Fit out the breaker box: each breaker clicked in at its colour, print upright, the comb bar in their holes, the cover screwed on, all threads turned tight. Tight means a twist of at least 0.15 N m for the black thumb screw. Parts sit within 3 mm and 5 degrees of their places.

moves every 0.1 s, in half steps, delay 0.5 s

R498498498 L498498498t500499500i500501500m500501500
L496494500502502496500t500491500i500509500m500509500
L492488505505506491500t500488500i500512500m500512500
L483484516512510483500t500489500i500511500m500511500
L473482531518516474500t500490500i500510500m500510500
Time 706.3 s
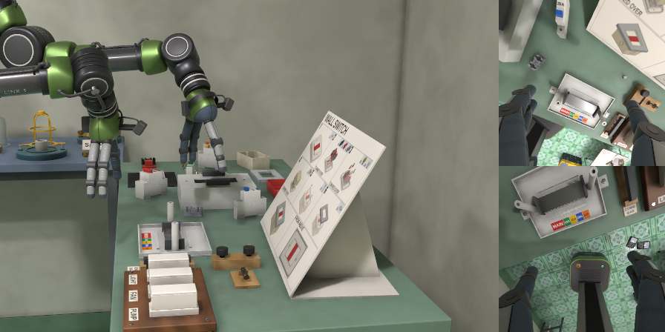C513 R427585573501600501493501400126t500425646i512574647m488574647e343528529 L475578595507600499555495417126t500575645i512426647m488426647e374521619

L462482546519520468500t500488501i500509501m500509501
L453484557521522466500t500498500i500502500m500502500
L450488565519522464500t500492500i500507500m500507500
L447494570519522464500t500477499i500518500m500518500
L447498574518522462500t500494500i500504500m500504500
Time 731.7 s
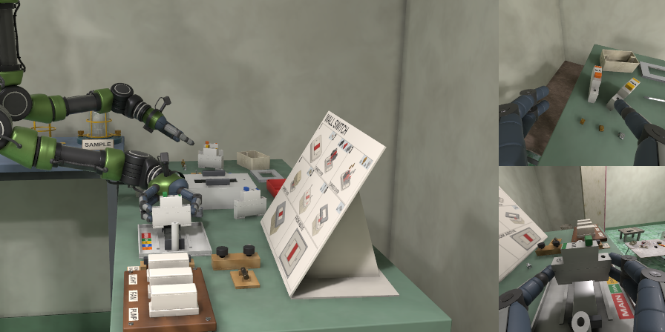C513 R458605584517522404401504484073t500455645i512545646m488545647e354564609 L446599770574557535542500409095t500557645i512444647m488444647e328564715

R506504501501500506500
R506504499499500510500
R504506500497500514500
R500510498
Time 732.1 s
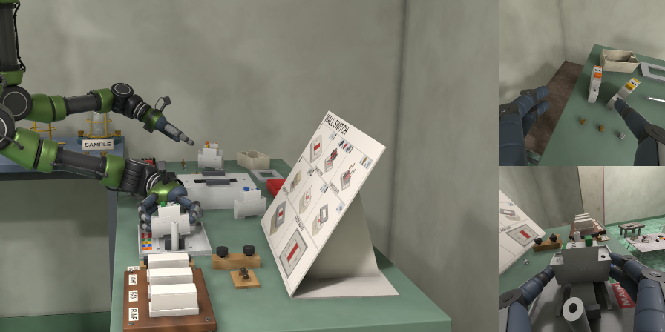C513 R457609584517523404401507484073t500455645i512545646m488545647e356564610 L446599770574557535542500409095t500557645i512444647m488444647e328564715

R498516496
R497522494
R497526492
hold
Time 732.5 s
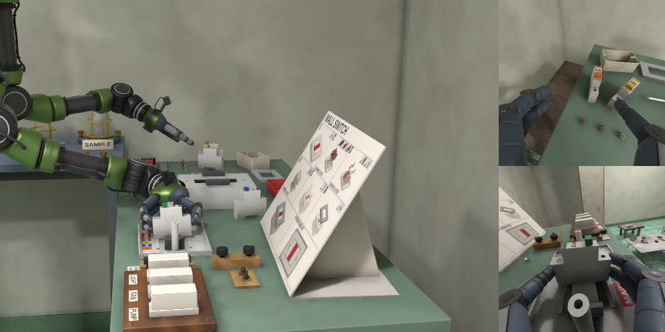C513 R458610585516523404401503484073t500455645i512545646m488545647e357564610 L446599770574557535542500409095t500557645i512444647m488444647e328564715

hold
R496514496
R496506496
R496502498
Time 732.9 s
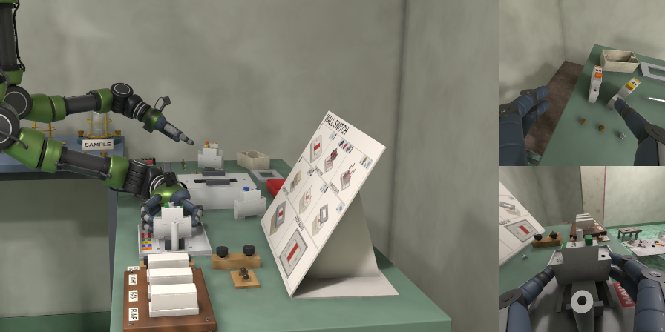C513 R459610585515521403401499484073t500455645i512545646m488545646e358563611 L446599771574557535542500409095t500557645i512444647m488444647e328564715

R496498498
hold
hold
hold
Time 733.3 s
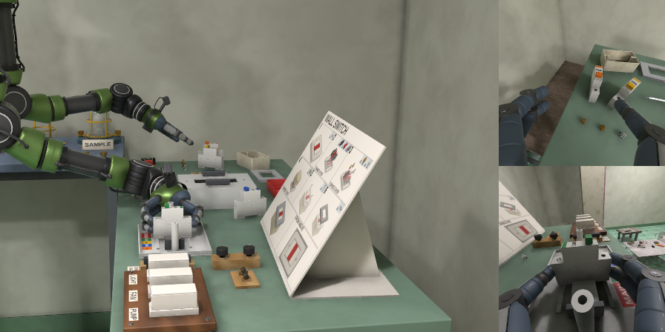C513 R459610585515521403401499484073t500455645i512545646m488545646e358563610 L446599771574557535542500409095t500557645i512444647m488444647e328564715

hold
hold
R496498498t500524496i500480498m500480498
R496494500t500501500i500500501m500500501
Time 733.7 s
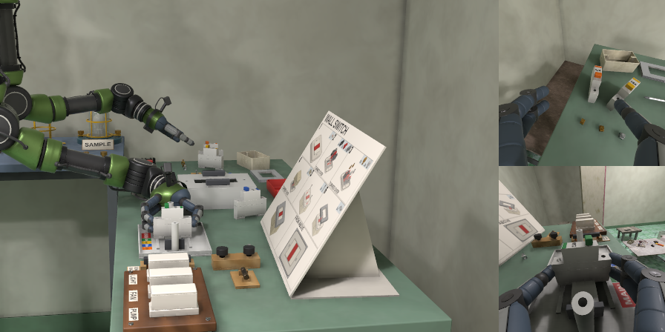C513 R459610585515522404401499484073t500455645i512545646m488545646e357564610 L446599770574557535542500409095t500557645i512444647m488444647e328564715

R498484500t500499500i500502500m500502500
R498468500t500498500i500503500m500503500
R498436498500498498500t500498500i500504500m500504500
R498414500501496494500t500492500i500507500m500507500
R498410500502490484500t500489501i500508500m500508500
R500422504503484474500t500492501
R505434506503476466500t500497501
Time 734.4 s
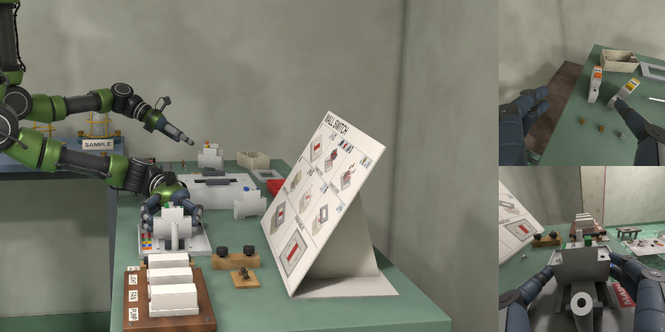C513 R458609585515523404401499485078t500452644i512547647m488547647e356564610 L446599770574557535542500409095t500557645i512444647m488444647e328564715

R507444511504472463500
R512450515504468463500t500501500
R516454519503464468500
R520458522503462472500
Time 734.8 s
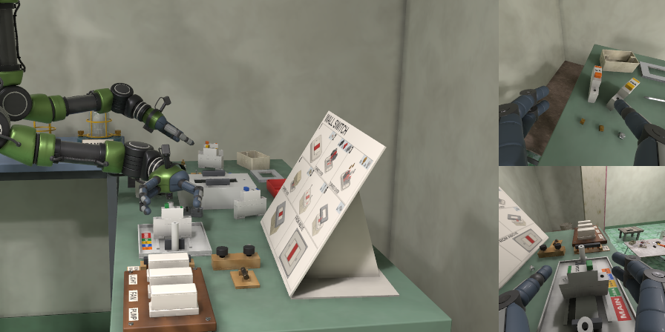C513 R458596585519523405402504481094t500443645i512554647m488554647e350564608 L446599770574557535542500409095t500557645i512444647m488444647e328564715

R525462528504458476500
R529466533506456479500
R534470537506454483500
R536476539505454491500
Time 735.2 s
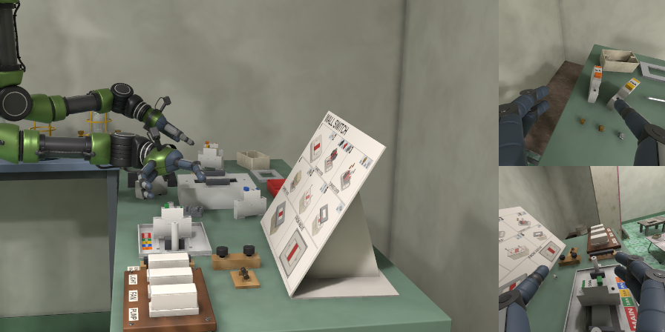C513 R461587587538520410409524467096t500442646i512556647m488556647e341564605 L446599770574557535542500409095t500557645i512444647m488444647e328564715

R538480542506456497500
R538484540504460504500
R536488537505466506500
R534490535503470510500
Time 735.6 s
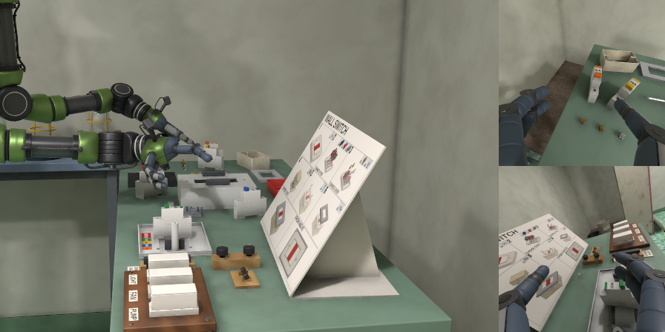C513 R466581592561516422423537448096t500443645i512556647m488556647e336563604 L446599770574557535542500409095t500557645i512444647m488444647e328564715

R533492533503474512500
R533494533503476514500
R534494535504478516500
R532496535502480518500
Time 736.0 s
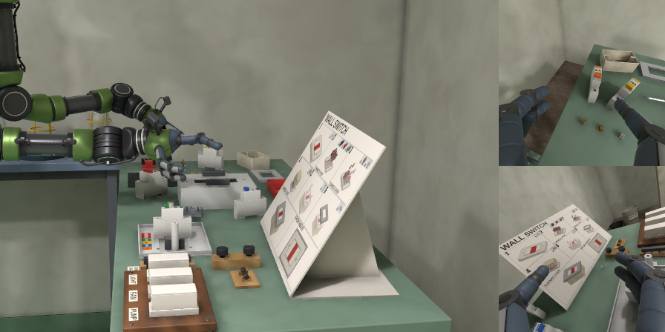C513 R473577599578517440439540432096t500442645i512556647m488556647e335563604 L446599770574557535542500409095t500557645i512444647m488444647e328564715

R532498535502484520500
R534500535502488524500
R536504537501490528500
R542506540501492532500
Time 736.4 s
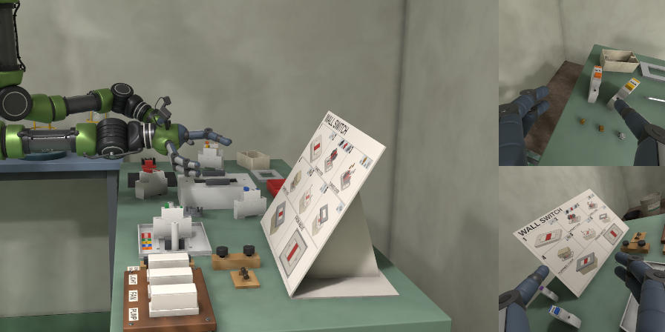C513 R479577605585523452447538424096t500442645i512556647m488556647e337564605 L446599770574557535542500409095t500557645i512444647m488444647e328564715

R547512546500496538500
R547516548500504542500
R547520548498512544500
R542526542498518544500
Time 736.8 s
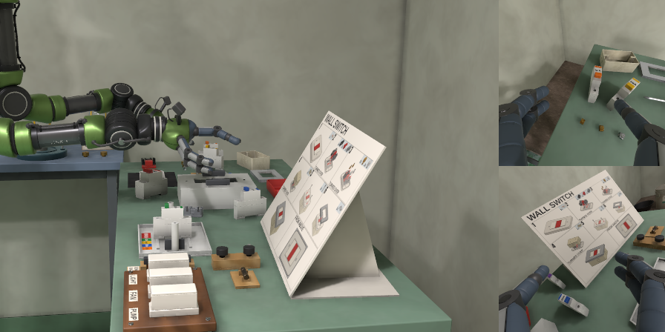C513 R484577612586533461450533420096t500442645i512556647m488556647e344564606 L446599770574557535542500409095t500557645i512444647m488444647e328564715

R538528536496524543500
R531534531496528539500
R525536526494530537500
R518540520491530535500
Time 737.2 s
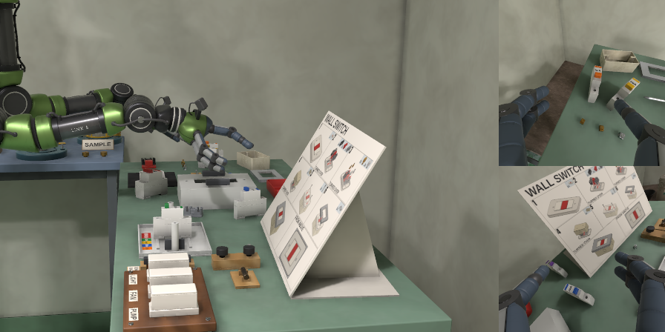C513 R492580619577551461446521419096t500443645i512556647m488556647e357564609 L446599770574557535543500409095t500557645i512444647m488444647e328564715

R514540515489528531500
R507534509490524525500
R503524506492516519500
R500512502
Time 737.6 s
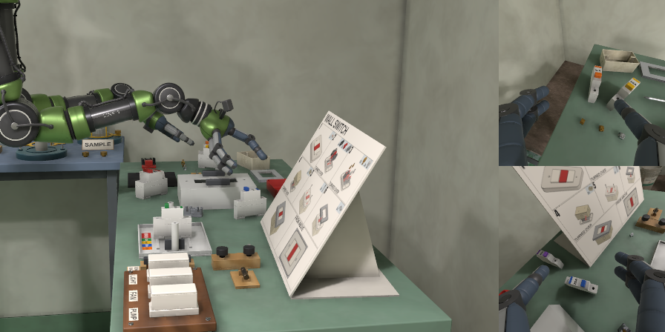C513 R498586625557565451432504427096t500442645i512556647m488556647e374560615 L446599770574557535543500409095t500557645i512444647m488444647e328564715

hold
R498502498500502502500
R498500498
hold
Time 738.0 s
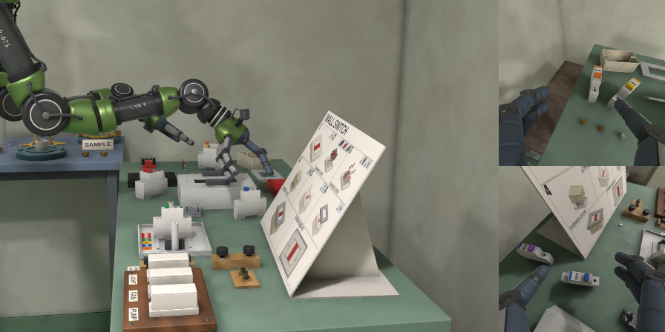C513 R500592628537570439422488438096t500442645i512556647m488556647e385555621 L446599770574557535543500409095t500557645i512444647m488444647e328564715

hold
Rt500504500i500496500m500497500
Rt500512500i500488500m500489500
Rt500512500i500488500m500489500
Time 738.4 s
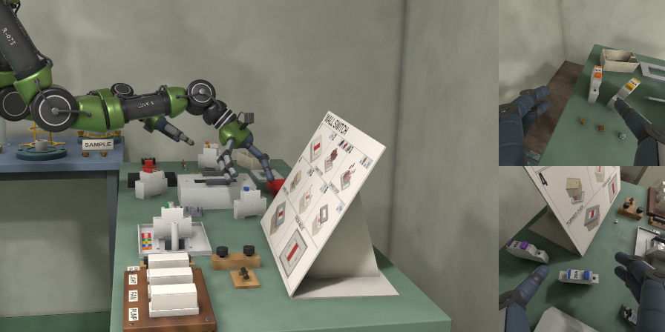C513 R500594628533571437421484441096t500442645i512556647m488556647e387554622 L446599770574557535542500409095t500557645i512444647m488444647e328564715

Rt500511500i500489500m500489500
Rt500505500i500496500m500496500
Rt500519498i500485499m500485499
Rt500505500i500496500m500497500
Rt500498500i500501500
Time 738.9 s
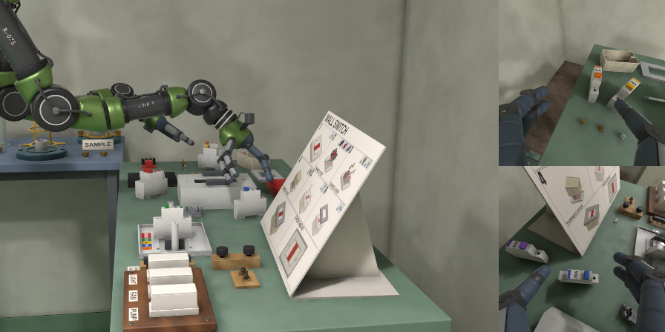C513 R500594628533571437421484441082t500450646i512549647m488550647e387554622 L446599770574557535542500409095t500557645i512444647m488444647e328564715

hold
hold
hold
hold
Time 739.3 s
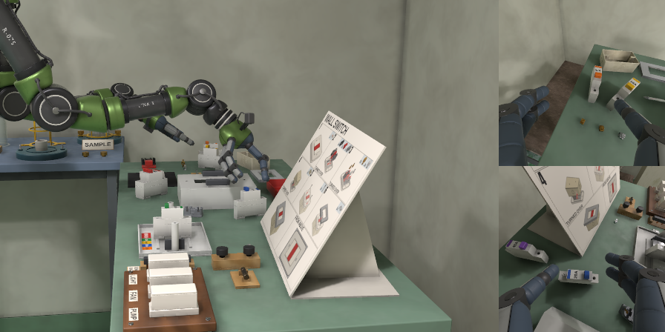C513 R500594628533571437421484441055t500465645i512537646m488538647e387554622 L446599770574557535542500409095t500557645i512444647m488444647e328564715

hold
hold
R498504500
R500512500
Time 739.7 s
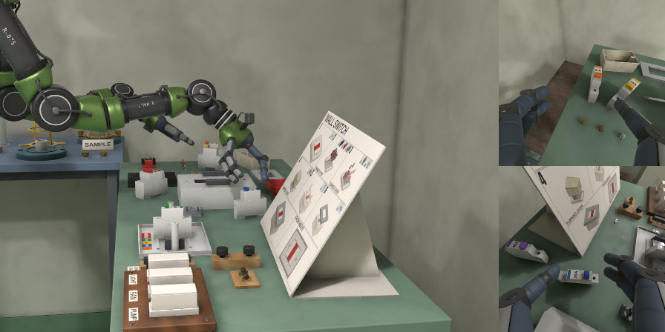C513 R500594628533571437421484441064t500459645i512540647m488540647e387554622 L446599770574557535542500409095t500557645i512444647m488444647e328564715

R500522500
R500528500
R500534500500498498500
R500534500
R500530502
R500522500
R500514500
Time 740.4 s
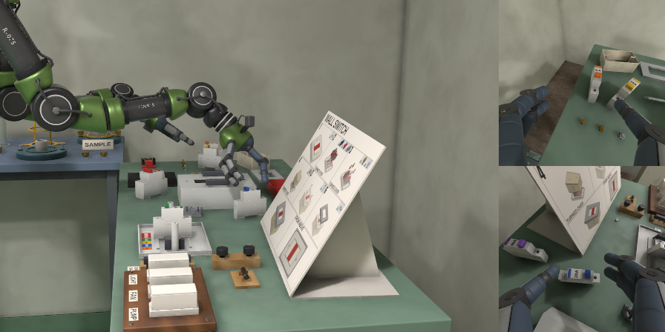C513 R500597628533571437421484441064t500459645i512540647m488540647e387554622 L446599770574557535542500409095t500557645i512444647m488444647e328564715

hold
hold
hold
hold
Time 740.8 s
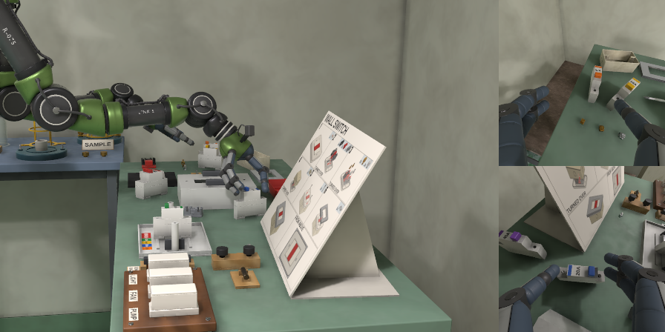C513 R501602628534570437421484440064t500459645i512540647m488540647e387554622 L446599770574557535542500409095t500557645i512444647m488444647e328564715

Rt500511500m500481500
Rm500480500
hold
Rm500487499
Rt500504500m500486497
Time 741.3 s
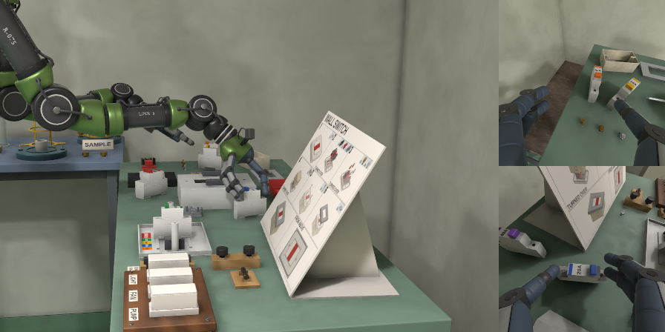C513 R501603628534570438421485440064t500459645i512540647m488540647e387554622 L446599770574557535542500409095t500557645i512444647m488444647e328564715

Rt500507500m500482496
Rt500510499m500480494
Rt500513498m500479492
Rt500516496m500479491
